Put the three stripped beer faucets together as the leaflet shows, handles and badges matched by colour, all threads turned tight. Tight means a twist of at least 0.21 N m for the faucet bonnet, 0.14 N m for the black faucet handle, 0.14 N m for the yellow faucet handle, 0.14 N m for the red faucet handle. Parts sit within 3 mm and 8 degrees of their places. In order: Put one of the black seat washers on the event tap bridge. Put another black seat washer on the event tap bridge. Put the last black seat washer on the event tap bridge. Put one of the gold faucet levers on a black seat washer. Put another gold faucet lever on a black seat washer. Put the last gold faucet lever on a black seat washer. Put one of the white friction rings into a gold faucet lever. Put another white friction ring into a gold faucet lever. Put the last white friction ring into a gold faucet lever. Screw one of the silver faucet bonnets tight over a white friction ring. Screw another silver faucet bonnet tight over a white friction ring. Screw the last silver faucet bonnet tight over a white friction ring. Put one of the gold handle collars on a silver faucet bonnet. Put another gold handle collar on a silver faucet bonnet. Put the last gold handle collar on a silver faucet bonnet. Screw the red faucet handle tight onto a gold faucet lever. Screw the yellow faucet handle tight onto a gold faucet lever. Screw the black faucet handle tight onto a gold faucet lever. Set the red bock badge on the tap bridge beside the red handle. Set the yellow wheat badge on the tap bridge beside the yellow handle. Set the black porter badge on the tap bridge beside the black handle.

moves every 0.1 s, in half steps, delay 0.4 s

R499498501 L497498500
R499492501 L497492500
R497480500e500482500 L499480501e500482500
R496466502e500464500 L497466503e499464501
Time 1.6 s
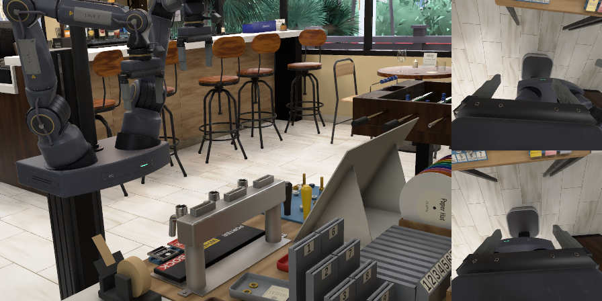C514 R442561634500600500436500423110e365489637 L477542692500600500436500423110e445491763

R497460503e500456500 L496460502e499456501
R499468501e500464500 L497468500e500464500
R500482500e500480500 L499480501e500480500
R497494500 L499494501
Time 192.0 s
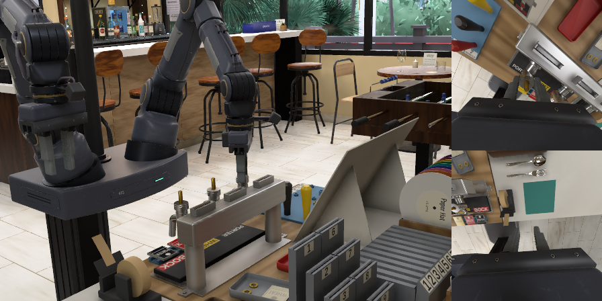C514 R424566493500600500437500423030e385485557 L510601578501600500464500407031e488494637

L499500504500614500500
L499500504500612500500
L499500504500616500500
L499500504500618500500
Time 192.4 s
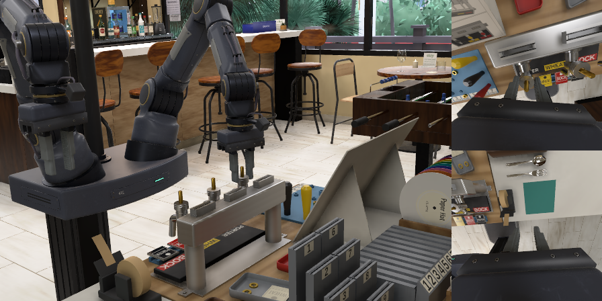C514 R424566493500600500437500423030e385485557 L510601578500600500410500457031e495496640

L499500504501616499500
L499500504501614499500
L499500504500616500500
L499500504500614500500
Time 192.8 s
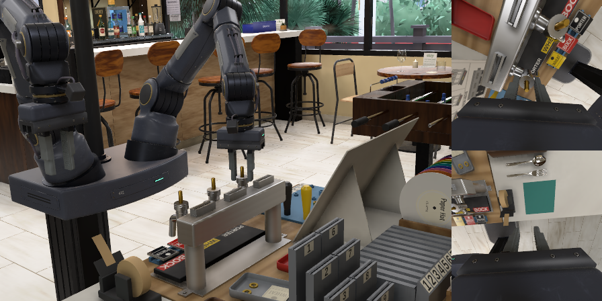C514 R424566493500600500437500423030e385485557 L509602578500600500415500552031e503500645

L499500504500614500500
L500500503500616500500
L500500503500608500511
L500500503500566500500
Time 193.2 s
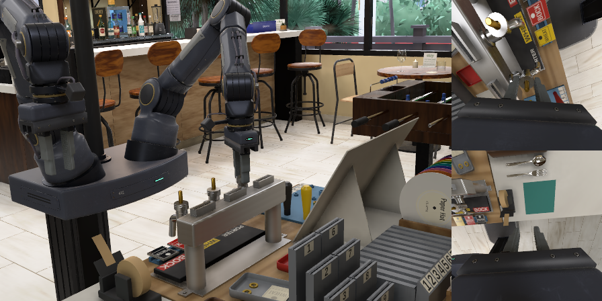C514 R424566493500600500437500423030e385485557 L509602578500600500474500597031e507503646

hold
hold
hold
L499498501
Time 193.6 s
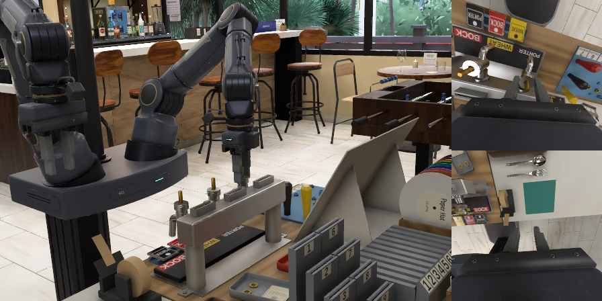C514 R424566493500600500437500423030e385485557 L509602578500600500556500583031e512508649

L499498501500500500500
hold
hold
L499498501500452500500
L499498501500406500500
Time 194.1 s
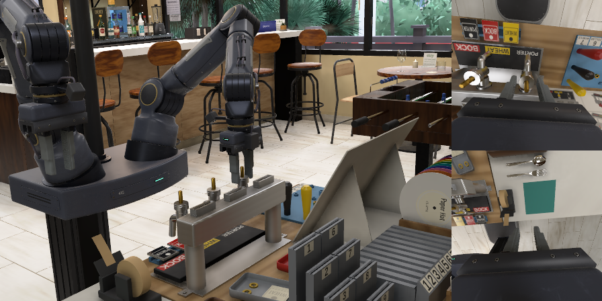C514 R424566493500600500437500423030e385485557 L509602579500600500564500577042e512508649

L499498501500388500500
L499500504500388500500e482484490
L500498503500390500500
L499498501500388500500
L499498501500388500500
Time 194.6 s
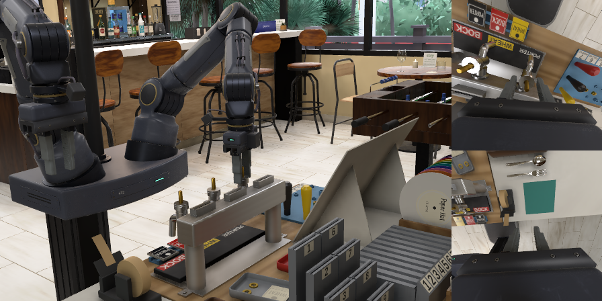C514 R424566493500600500437500423030e385485557 L509602578500600500533500594042e510506648

L499498501500386500500
L500498503500390500500
L500498503500388500500
L500500503500388500500
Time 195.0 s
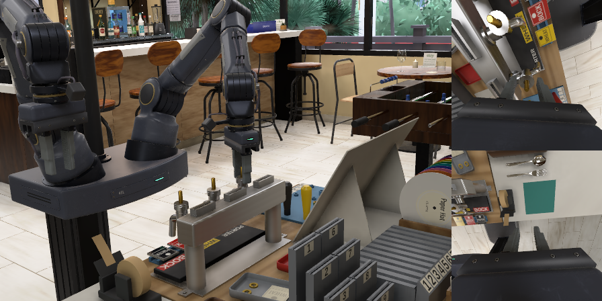C514 R424566493500600500437500423030e385485557 L509602578500600500452500588042e505502646

L497500503500388500500
L499498501500388500500
L500498503500390500500
L500498503500386500500
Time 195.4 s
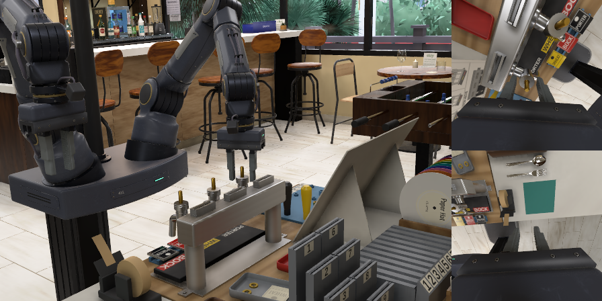C514 R424566493500600500437500423030e385485557 L510602578500600500402500521042e499498643

L499498501500386500500
L499498501500388500500
L500500503500396500460
L500500503500436500460
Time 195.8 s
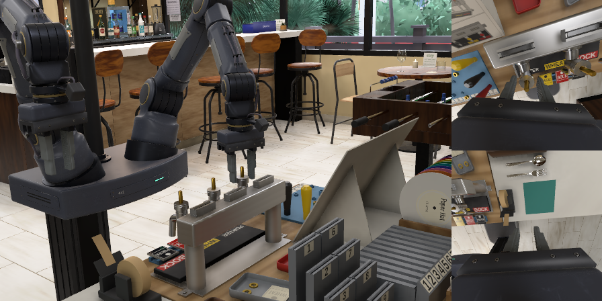C514 R424566493500600500437500423030e385485557 L509602579500600500419500441042e493495639

L499500501500476500460
hold
hold
L499498504499502499469
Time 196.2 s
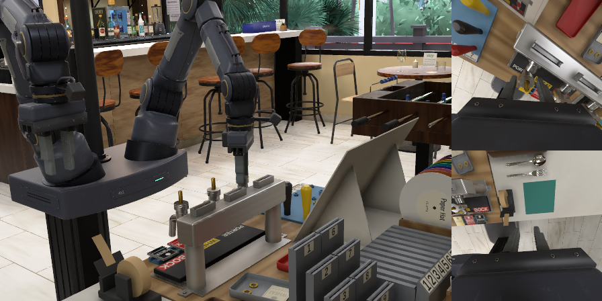C514 R424566493500600500437500423030e385485557 L509602579500600500496500400042e485493634

hold
L499498504500500500500
hold
hold
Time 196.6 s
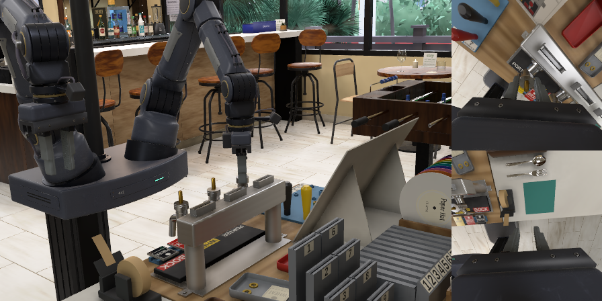C514 R424566493500600500437500423030e385485557 L509602578500600500500500400031e485493634

L499498504500544500500
L499498504500590500500
L499498504500608500500
L499498504500610500500
L499498504500606500500
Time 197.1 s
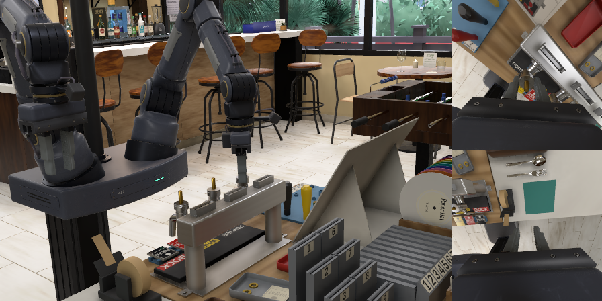C514 R424566493500600500437500423030e385485557 L509602578500600500496500400030e485493634

L499498504500610500500
L499498504500608500500
L499498504500608500500
L499498504500608500500
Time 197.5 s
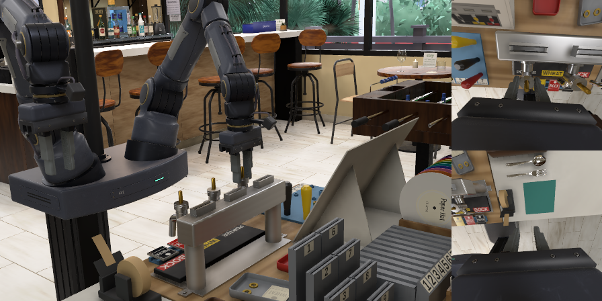C514 R424566493500600500437500423030e385485557 L509602578500600500426500433030e491495638

L499498504500608500500e534520516
L499498504500604500500
L499498504500598500500
L499496504500580500500
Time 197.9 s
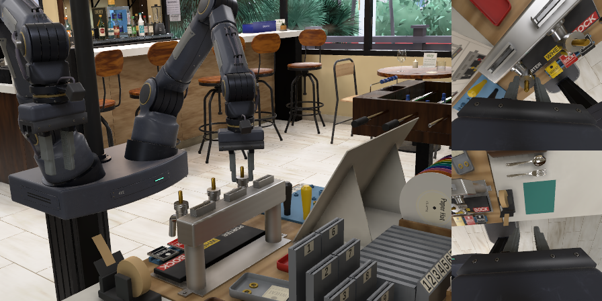C514 R424566493500600500437500423030e385485557 L509602578500600500400500507030e497497641

L499496504500564500500
L499496504500558500500
L497498503500560500500
L496498502500558500500
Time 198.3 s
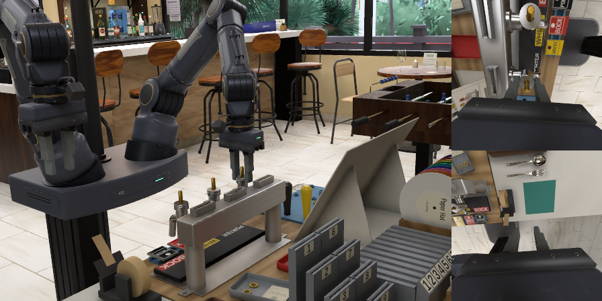C514 R424566493500600500437500423030e385485557 L509602578500600500430500572030e503501645

L497498503500558500500
L499498504500556500500
L499498504500554500500
L499498504500558500500
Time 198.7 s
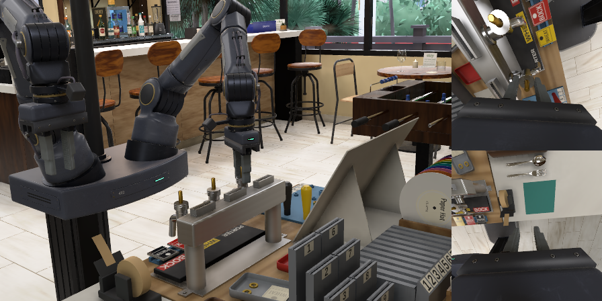C514 R424566493500600500437500423030e385485557 L510602578500600500466500594032e506503646

L499498504500556500500
L500498503500534500500
hold
hold
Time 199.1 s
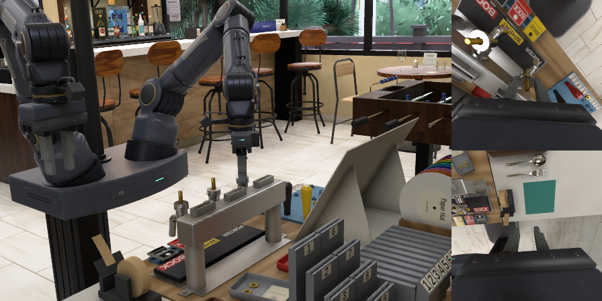C514 R424566493500600500437500423030e385485557 L509602578500600500505500600032e508505647

L499498504500502500511
hold
hold
hold
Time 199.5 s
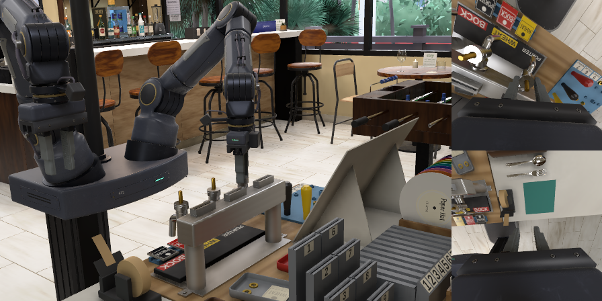C514 R424566493500600500437500423030e385485557 L509602578499600500525500597031e510506648

hold
hold
L500500500
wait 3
L499480501
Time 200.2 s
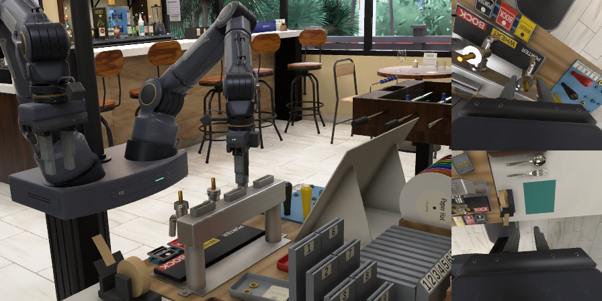C514 R424566493500600500437500423030e385485557 L509602579499600500525500597042e510506648

L500460503
L503436508499490499500
L511424515500476500486
L532442533500454500500
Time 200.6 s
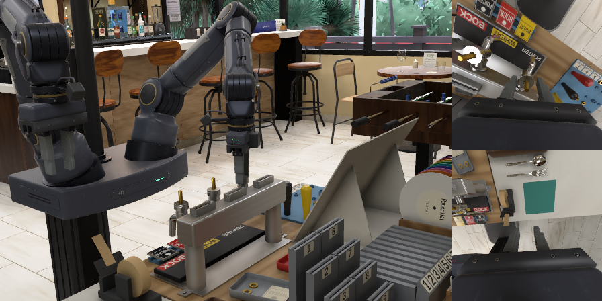C514 R424566493500600500437500423030e385485557 L510600578499600500525500597042e510506648

L554474553500432500500
L574506573500412500500
L582532583500400500500
L583550584500394500500
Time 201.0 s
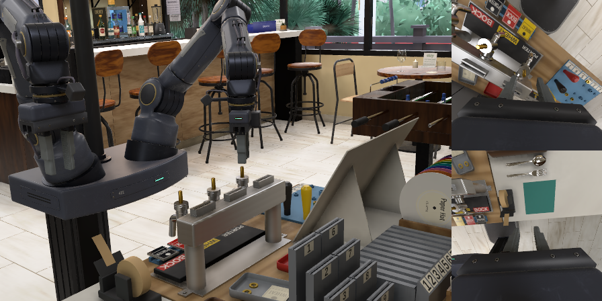C514 R424566493500600500437500423030e385485557 L511588580500600500513500599042e507501653

L580556579500396500500
L578564577500396500500
L577568576500394500500e527524508
L575572575500394500500
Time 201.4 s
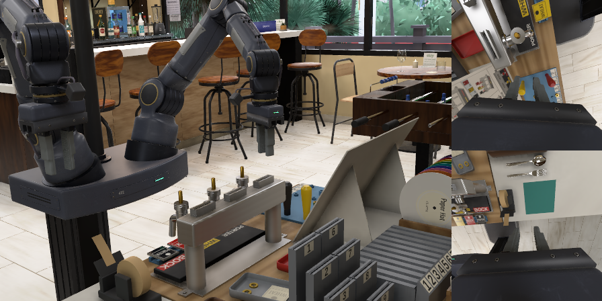C514 R424566493500600500437500423030e385485557 L528591597500600500446500584028e504497662

L574576573500394500500
L568580568500394500500
L563584564501396499500
L553580555501408499500
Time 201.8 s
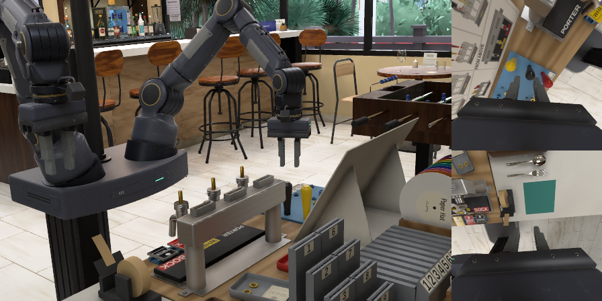C514 R424566493500600500437500423030e385485557 L545605613500600500402500520028e508500666

L539568540500428500500
L523550526500452500500
L509530511500480497500
L502514504500494497500
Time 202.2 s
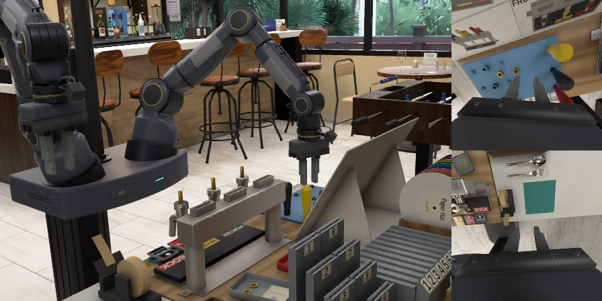C514 R425566493500600500437500423030e385485557 L561626629500600500421500439028e517511663

L499504501
hold
hold
hold
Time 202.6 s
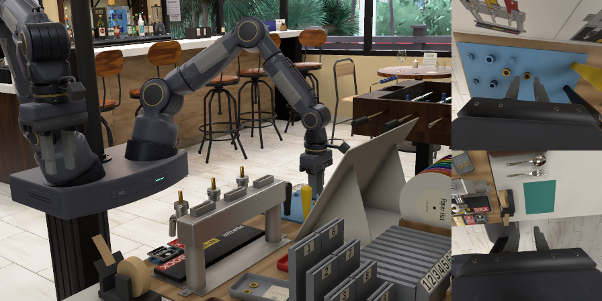C514 R425566493500600500437500423030e385485557 L564634632500600500437500422028e521516661

hold
hold
L499498499
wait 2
L499498501
hold
L499504501
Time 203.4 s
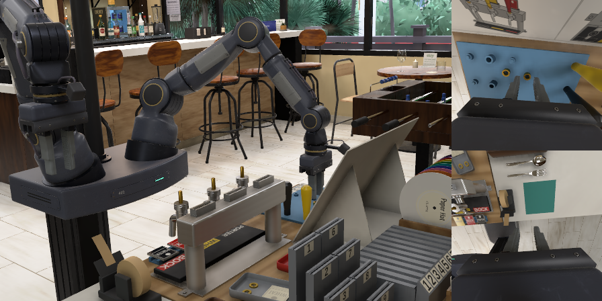C514 R425566493500600500437500423030e385485557 L564634632500600500437500422028e521516661

L497512500
L497520500
L499520501
L499516501
L499510501
hold
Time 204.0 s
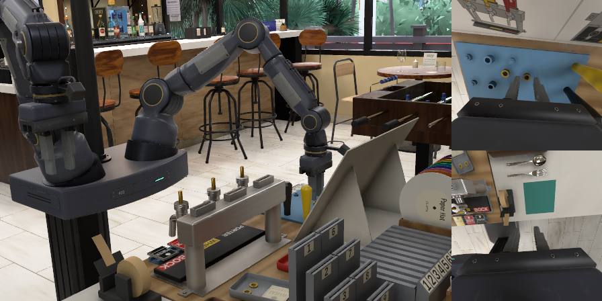C514 R424566493500600500437500423030e385485557 L564635632500600500437500422028e521517661

L499500501
L499500501500500500472
hold
hold
